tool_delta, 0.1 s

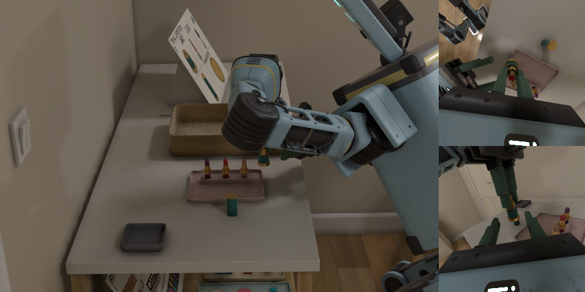R 125 801 1719, -73 -1 -69, -69 0 73, 53. L 91 771 1690, 1 100 -1, -98 1 -22, 20. Base. Camera 917, -1 41 91, 100 3 0

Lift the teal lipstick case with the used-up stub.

R498501526500500500493 L500500500500500500480 B500500500
